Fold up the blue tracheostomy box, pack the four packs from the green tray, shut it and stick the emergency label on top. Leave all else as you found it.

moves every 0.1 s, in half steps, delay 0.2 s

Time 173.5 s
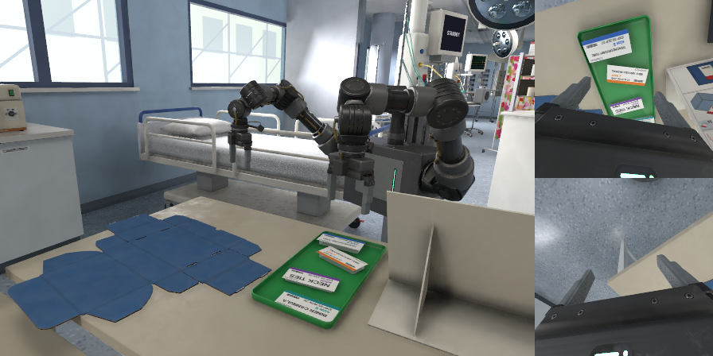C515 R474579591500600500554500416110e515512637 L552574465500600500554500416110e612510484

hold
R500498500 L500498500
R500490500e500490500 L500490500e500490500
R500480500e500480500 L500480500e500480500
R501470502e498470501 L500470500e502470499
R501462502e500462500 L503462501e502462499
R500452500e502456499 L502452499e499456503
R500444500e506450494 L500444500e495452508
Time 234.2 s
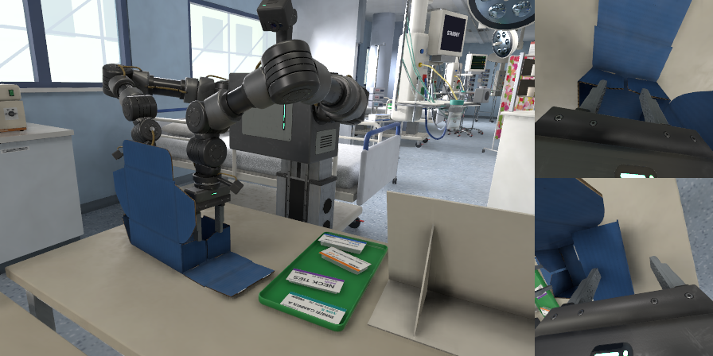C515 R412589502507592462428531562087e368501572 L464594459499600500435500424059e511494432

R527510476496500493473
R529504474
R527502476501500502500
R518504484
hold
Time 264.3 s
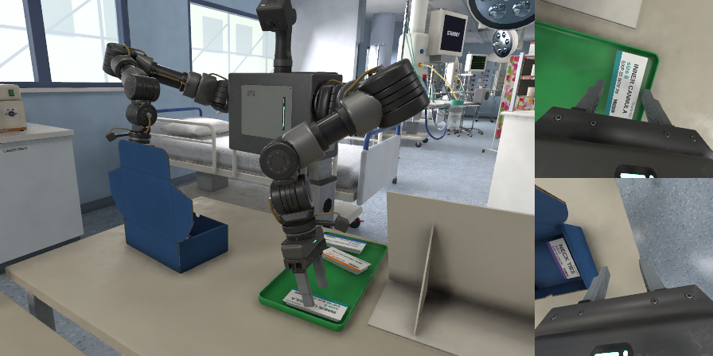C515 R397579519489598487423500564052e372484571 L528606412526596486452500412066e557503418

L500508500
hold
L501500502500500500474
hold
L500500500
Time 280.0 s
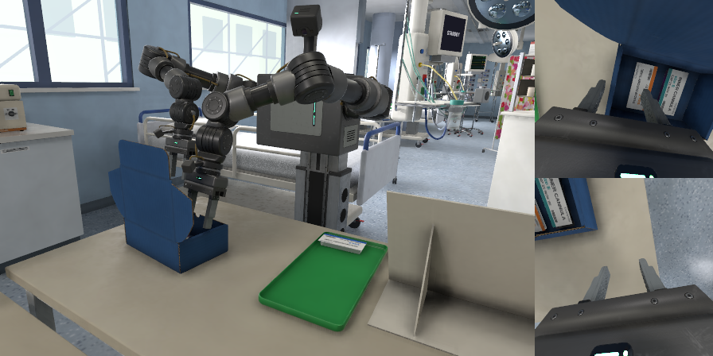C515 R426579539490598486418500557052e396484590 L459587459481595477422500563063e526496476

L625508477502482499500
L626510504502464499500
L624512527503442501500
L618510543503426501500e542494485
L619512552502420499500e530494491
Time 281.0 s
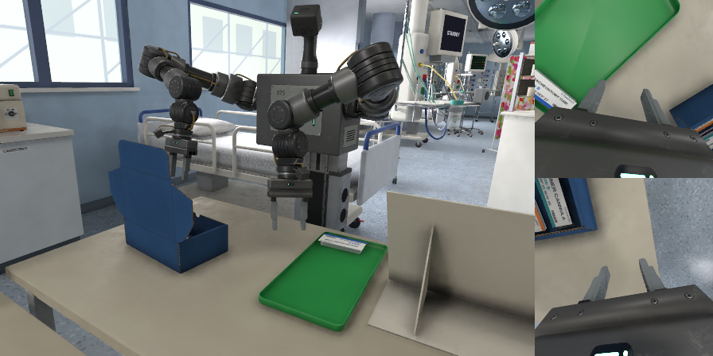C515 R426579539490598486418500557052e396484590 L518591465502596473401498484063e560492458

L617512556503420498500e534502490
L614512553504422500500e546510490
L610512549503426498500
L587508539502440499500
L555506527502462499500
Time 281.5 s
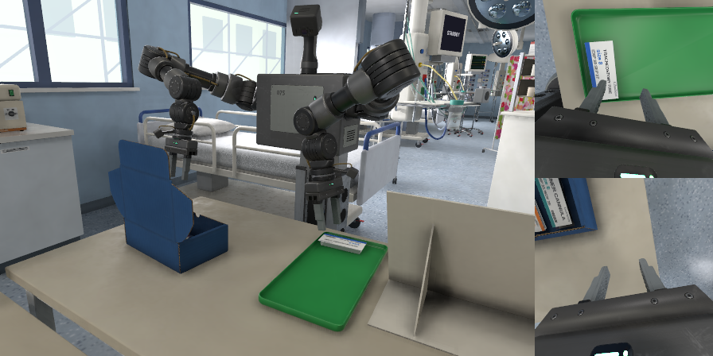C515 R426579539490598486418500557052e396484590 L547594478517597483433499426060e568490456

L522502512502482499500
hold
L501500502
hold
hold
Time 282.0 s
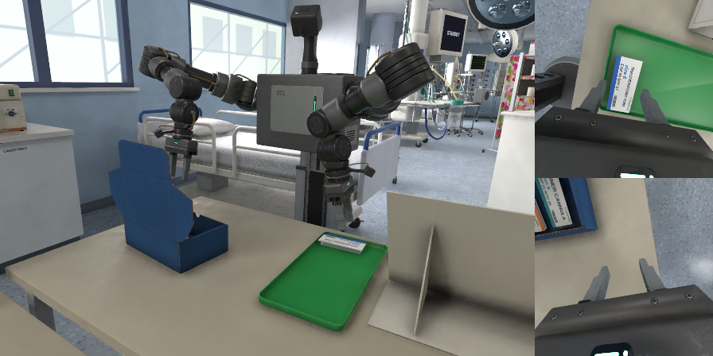C515 R426579539490598486418500557052e397484590 L557595483521597488453500412060e575492454

hold
hold
L496516500499500498505
L491532501499500498507
L488542500
L488540500499502498500
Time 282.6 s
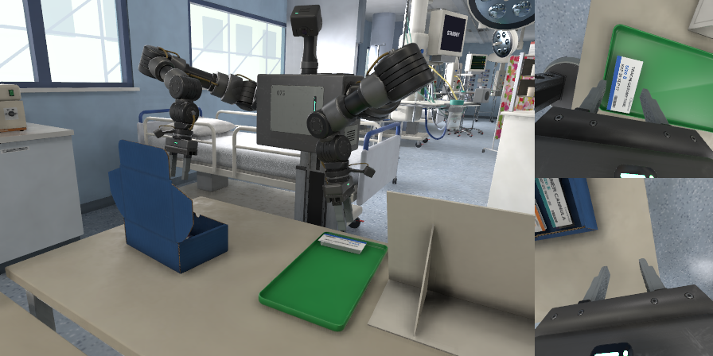C515 R426579539490598486418500557052e397484590 L557596483521597488453500412060e574493454

L494538502
L497534502
L500534500
L500532500
L500520500
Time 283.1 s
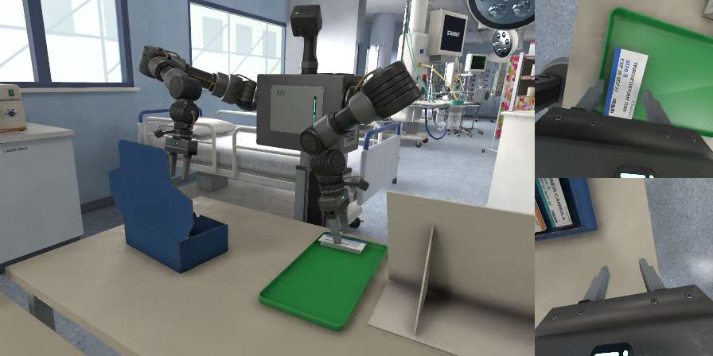C515 R426579539490598486418500557052e397484590 L555606483523597488452500412067e568502454

L500508500
hold
L501500502500500500473
hold
hold
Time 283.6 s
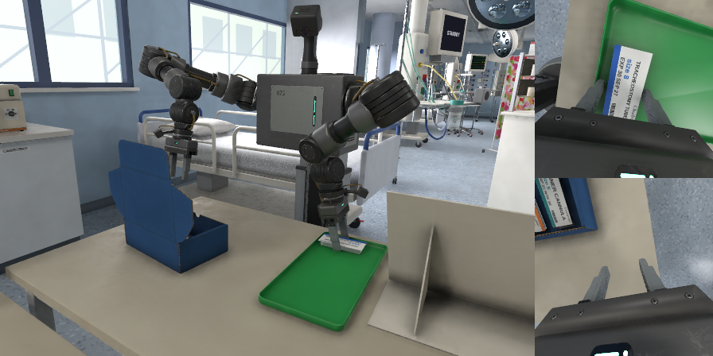C515 R426579539490598486418500557052e397484590 L555610483523597487452500412067e568507453

hold
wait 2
L500498500
L500488500
L500472500e499468503
L500442500
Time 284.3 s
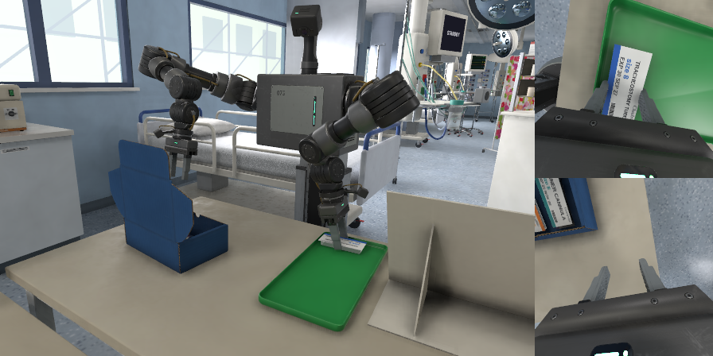C515 R426579539490598486418500557052e397484590 L555610483523597488452500412051e568507453

L498424501
L501442502
hold
hold
L499500498
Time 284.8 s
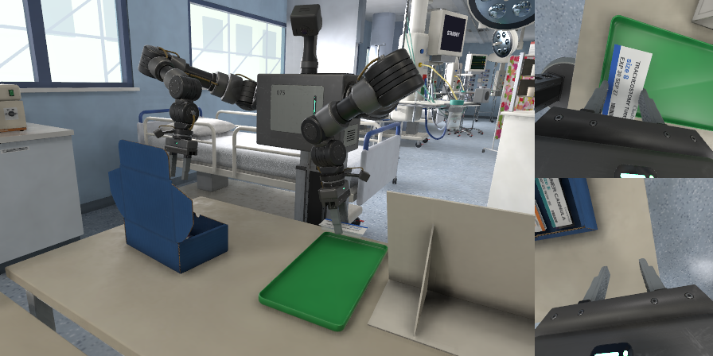C515 R426579539490598486418500557052e396484589 L555597483522597487452500412051e570495455

hold
L478496488500516500500
L442490466500548500500
L412486447500574500500
L399484443500584500500e465480513
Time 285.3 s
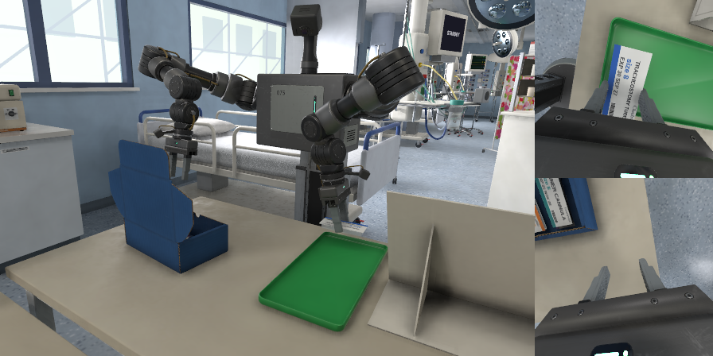C515 R426579539490598486418500557052e396484589 L554597482522597487449500414051e569494455

L397484443498584501500
L398482442498584501500
L401482442499584503500
L398482442499586503500
L399484439499586503500e498492504
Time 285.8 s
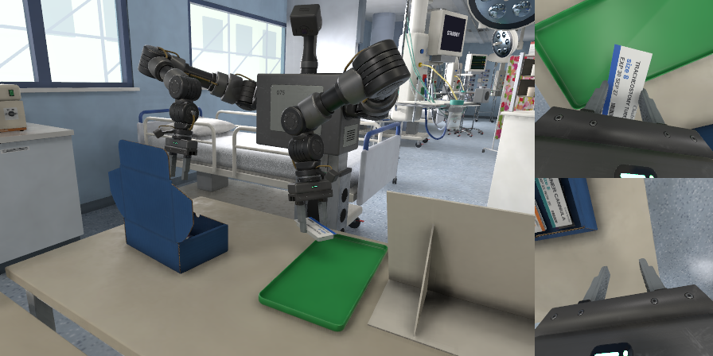C515 R426579539490598486418500557052e396484589 L530593469510597476407501465051e562490457

L397484440498586501500
L396482441498586501500
L398482444501586502500
L395484451501568502500
L392484465499536503500
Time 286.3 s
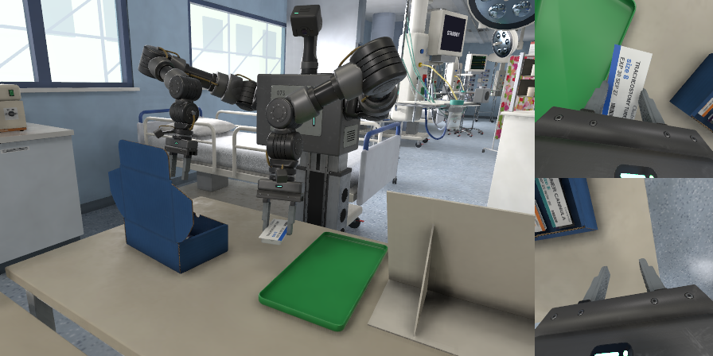C515 R426579539490598486418500557052e397484590 L505589454492597476407501536051e561489458

L385486488e410506534
L384488512e400504545
L391492537
L400494555
L404498566
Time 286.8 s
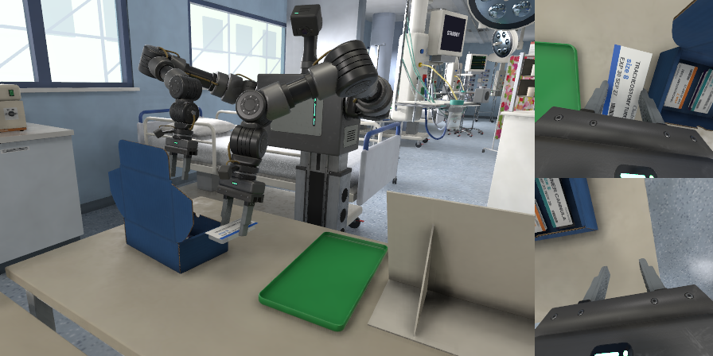C515 R426579539490598486418500557052e397484589 L478586448484597480422500563051e544491464

L409502570
L415518571
L422540564
L443570548
L468596525
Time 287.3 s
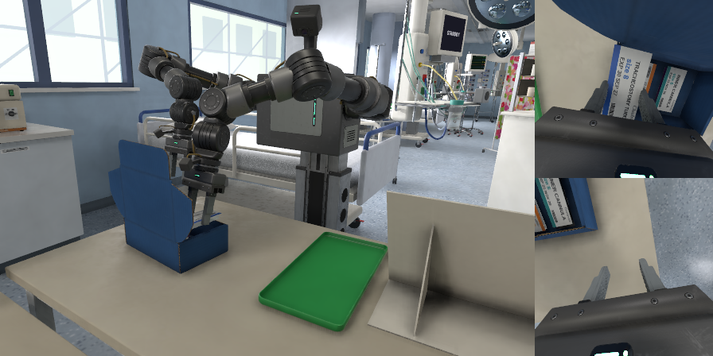C515 R426579539490598486418500557052e397484589 L454586464484597480422500563051e522495479

L490592506
L500568500
L502536499
L503518501
L503508501500500500514
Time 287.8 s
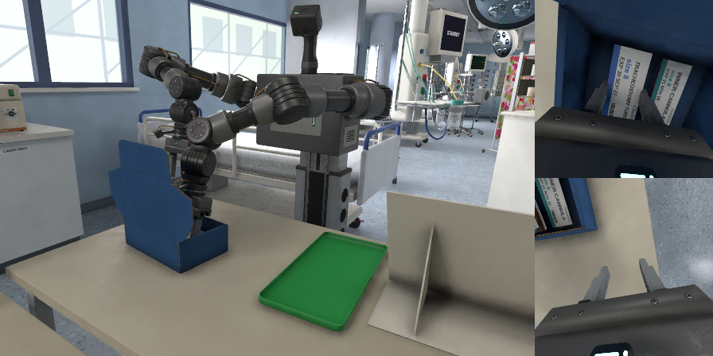C515 R426579539490598486418500557052e397484590 L446605470484597480422500563051e513511487

L502508499500500500512e501514494
Le504514495
hold
L500478500
L501440502
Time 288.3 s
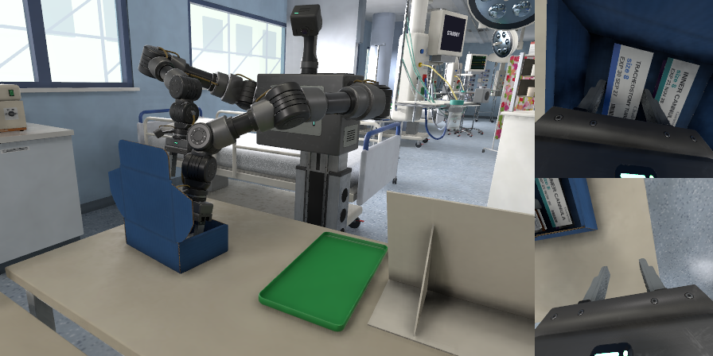C515 R426579539490598486418500557052e396484590 L446608470484597480422500563063e513514486

L503412498
L511402495502500499500
L526412485
L547424473
L564440463502500499500e559442455
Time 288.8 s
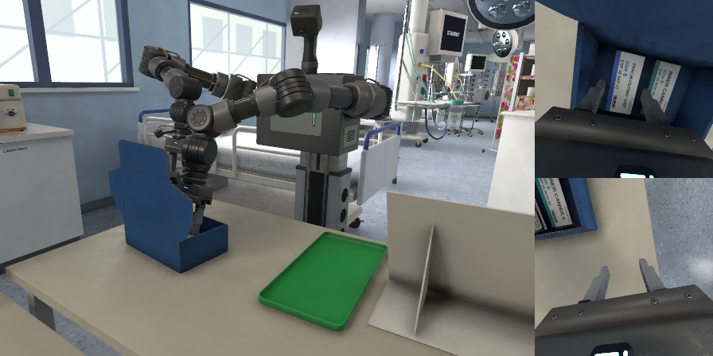C515 R426579539490598486418500557052e397484590 L447593470484597480422500563063e516504484

L575452457
L563468465
L533486481502500499500
hold
L498500501501500497500
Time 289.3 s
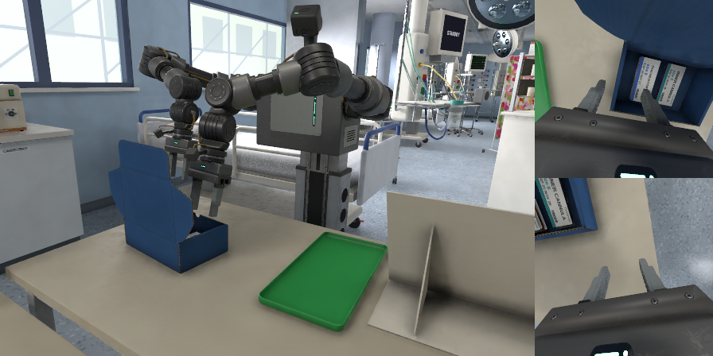C515 R426579539490598486418500557052e396484590 L462579461484597481422500563063e530491473

hold
hold
hold
hold
R503500501 L503500501 B501500499
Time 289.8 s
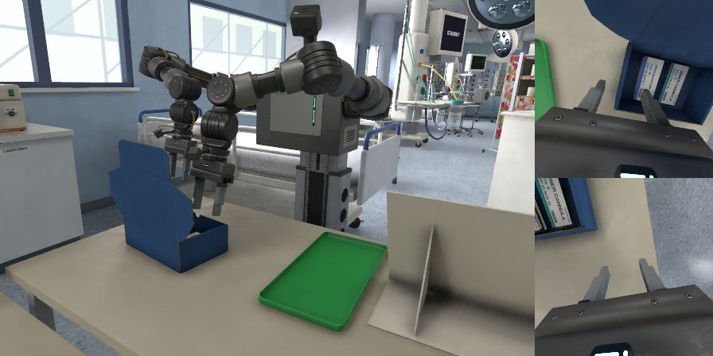C515 R426579539490598486418500557052e397484590 L463578461485597481422500563063e531490473

R505500504 L505500504 B503500498
R509500506 L512500507 B505500495
R513500509500498500500 L518500510500498500500 B508500492
R516500511 L523500514 B511500490
R519500511500498500500 L526500514500498500500 B513500489
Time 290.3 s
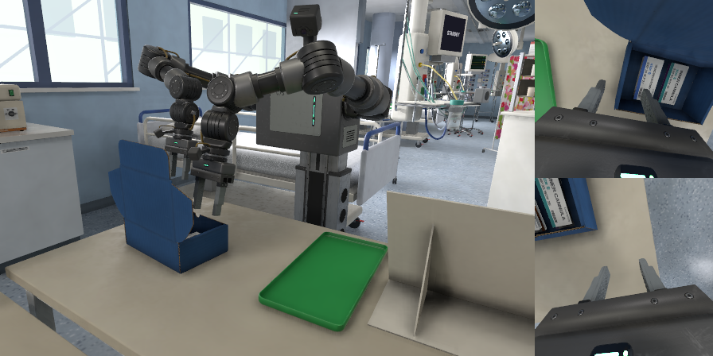C515 R426579540490598486418500558052e396484589 L462578461485597481423500563063e530490472

R524500511500496500500 L530502514500498500500 B514500488
R527500509500496500500 L537500514500496500500 B515500487
R529500508500496500500 L540500515500496500500 B515500487
R528500506500496500500 L540500510502494499500 B514500488
R525500503500494500500 L537500510 B513500489
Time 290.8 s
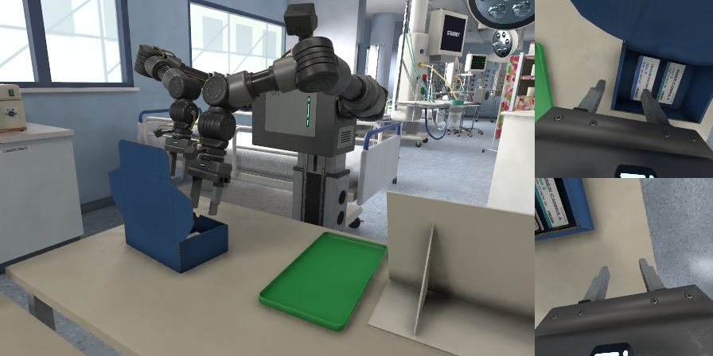C515 R425579541489598486419500559052e393483588 L460579462484597481424500565063e526489463

R522500500 L535498506500496500500 B511500490
R518500498502496499500 L531500504500496500500 B509500492
R515500497502496499500 L526500500500496500500 B506500495
R512498492500496500500 L519498497500496500500
R509498492 L516498495
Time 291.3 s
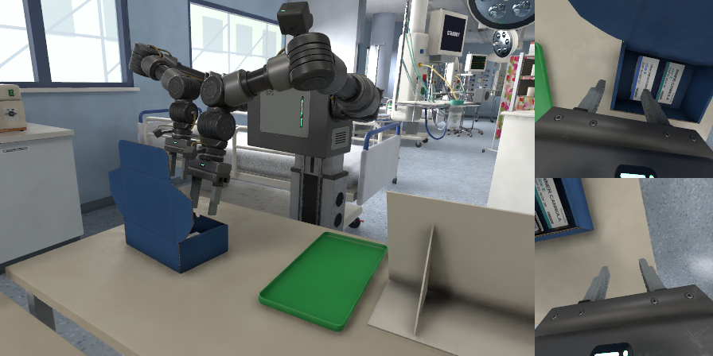C515 R425579541489598486419500559052e390482584 L460579462484597481424500565063e523488455

R505498492500498500500 L511498495500498500500
R502500496 L508500497
hold
hold
hold
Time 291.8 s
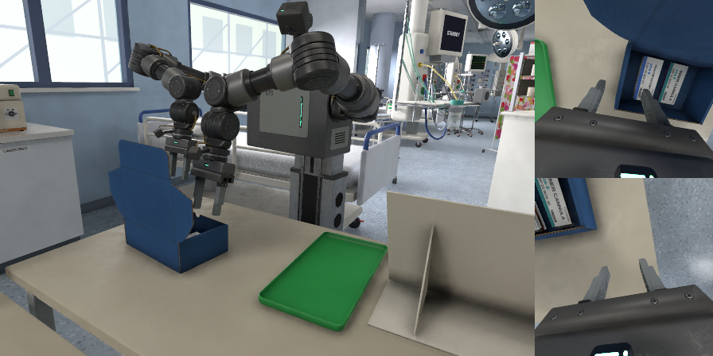C515 R426578540490599486418499558052e391482582 L463578461484597481423500563063e525488453

hold
R471474507500488496500 L532490479506516501497
R442452506497476492500 L561482458510532501500
R425448479496470491500 L580474444513540501500
R426460443496470491500 L575472440514542503493
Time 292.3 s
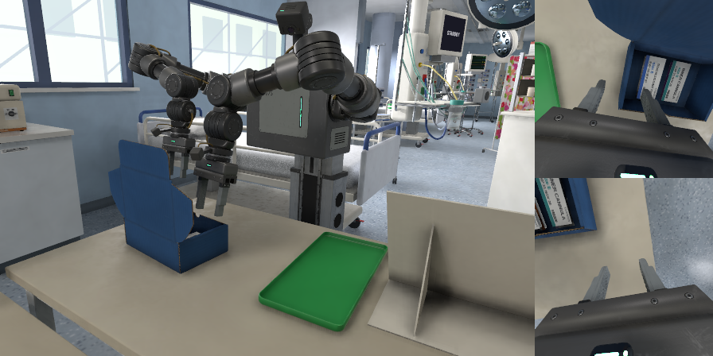C515 R422576540492599486415501553052e390482585 L466578458483597484427499568060e528487451

R425470417499470491500e498500501 L553466430514542503500
R428476410499468491500e507496474 L523462421513540501500
R427478412497468492500e511500457 L490458421513542501500
R426478414496470491500e514500448 L464454426513542501500
R426480414496470491500e523496433 L449456431513542501500
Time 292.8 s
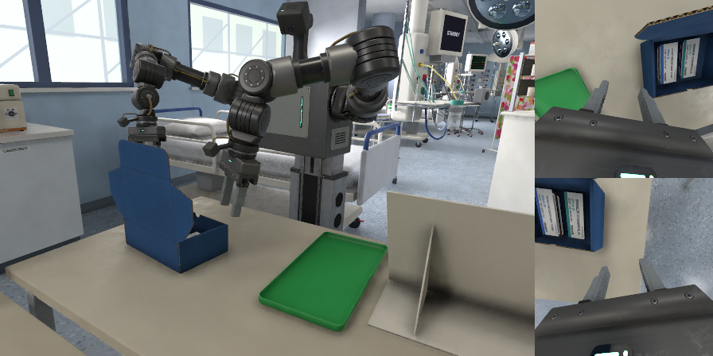C515 R404567524505599484405510529052e387482595 L479569441479598502455489589053e553485442

R428480413496470491500 L446460435511538502500
R433480414496470493500 L465474456507526503500
R441482423496474493500 L485488481
R459486448498482497500
R480490472499490498500 L503498501
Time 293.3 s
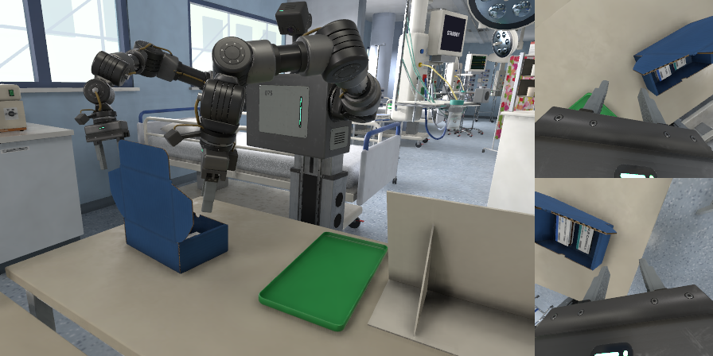C515 R386562503518597484402519503052e393481577 L469561427480597517483479596053e538483448

hold
R497500499
hold
hold
hold
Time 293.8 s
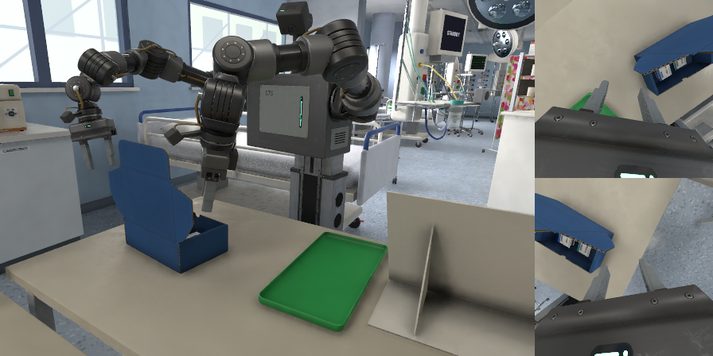C515 R382560498521597484402520497052e399483565 L469560427480597517483480597053e537483448

hold
hold
hold
hold
R501498502
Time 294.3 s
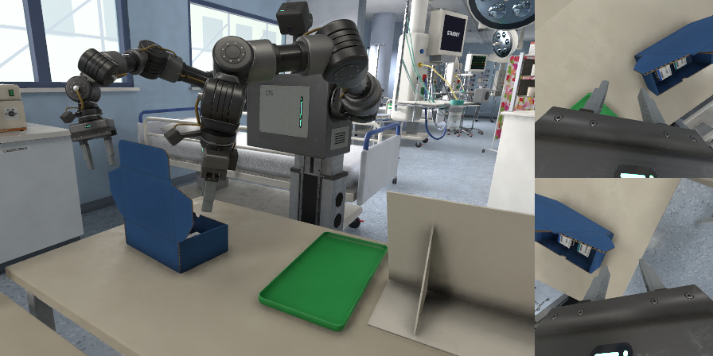C515 R382560498520597484402520497052e399483565 L469560427480597517483480597053e537483448

hold
hold
hold
R528510477 L473510524
R559520455 L445520547
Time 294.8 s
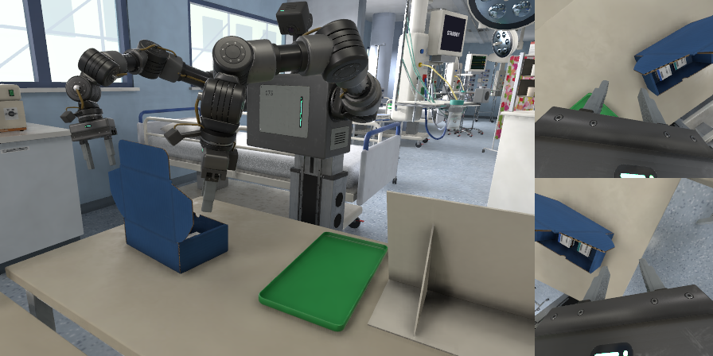C515 R382560498520597484402520497052e399483566 L469560427480597517483480597053e537483448

R580528439 L427526561
R573526446500504500478 L433524555500496500477
R553516468498520501500 L460516542498480501500
R530506495495540503475 L491504527497462502472
R520498513494556506500 L510496522495448503500
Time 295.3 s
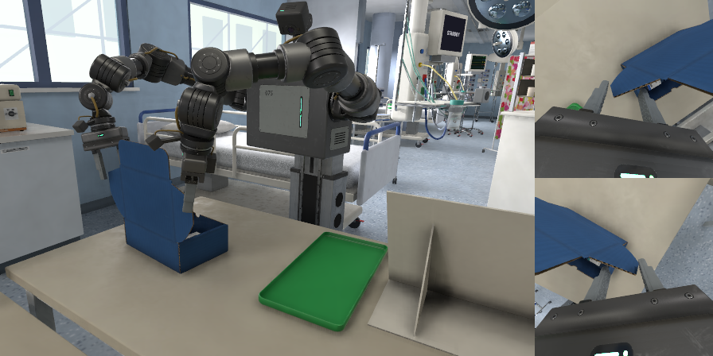C515 R397565487520597484402520499043e403486559 L456565438480597516481480596053e528486452

R524496515494562506489 L510496527492440503480e536500482
R533498510495564510500 L504500536487436501500e516492495
R539500506497564518494 L499500539483436499494
R546500494503558524500 L486500545477442493500
R545498485509546525486e563470428 L478500540477454486493e415474559
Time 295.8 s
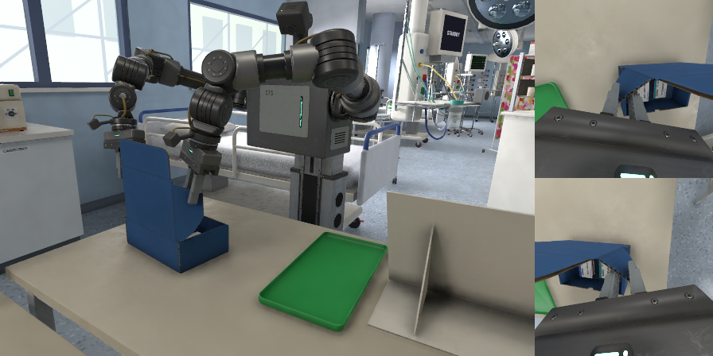C515 R403566489502597474412514545015e396487567 L456565446475597497439486578015e534486448

R531498485508528516500e556472443 L480500527484472489487
hold
hold
R504500502498500501500 L501500502498500501500
R510506512488500510500 L510506512488500510500
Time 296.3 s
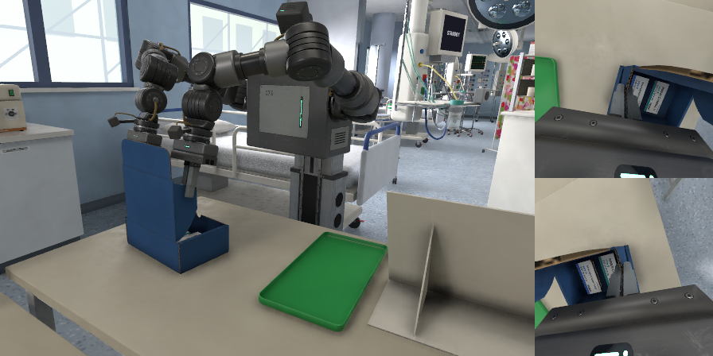C515 R410565487482596480426500568002e406483557 L453565452484596479420500560002e522482457

R520512523475500521500 L520512523475500521500
R527518530468500528500 L527518530467500526500
R527522530468500528500 L525522532467500526500e495500503
R523526528468500528500 L523526528467500526500e474490522
R521530525467500526500e524506468 L521528525467500526500e449490540
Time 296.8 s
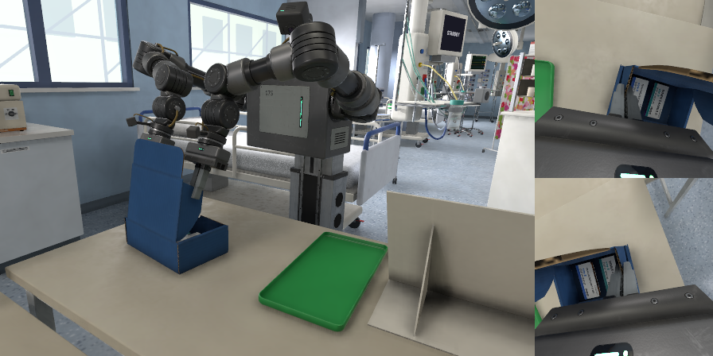C515 R414568491468588464426501568002e403483560 L457568456471588463420499560002e525483455

R521532525465500527500e555496441 L521530525465500527500e422492564
R520530523470500527500e581492419 L518528524468500525500e403498586
R511520514480500517500e567496438 L511518514479500516500e427500568
Le466498536
hold
